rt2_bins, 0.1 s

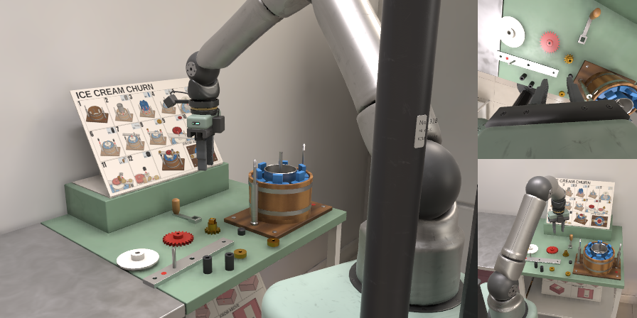R 586 93 202, 0 0 -100, 74 -67 0, 37. Base. Camera -409 505 512, 86 -43 -27, -45 -89 -1

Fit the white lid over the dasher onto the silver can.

0 125 145 121 129 129 128 158 128 128 128
